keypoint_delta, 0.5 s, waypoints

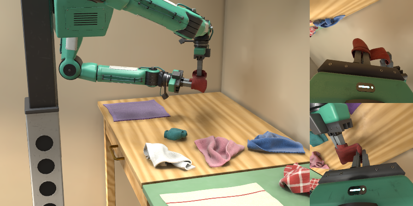R 207 493 2050, -2 100 -3, 22 4 97, 7. L 190 530 1983, 97 10 -22, 24 -41 88, 4. Base. Camera 846, 0 30 95, 100 0 0

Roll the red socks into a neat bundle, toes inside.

R499499498500500499503500510 L500499498499502496502499504 B500500500
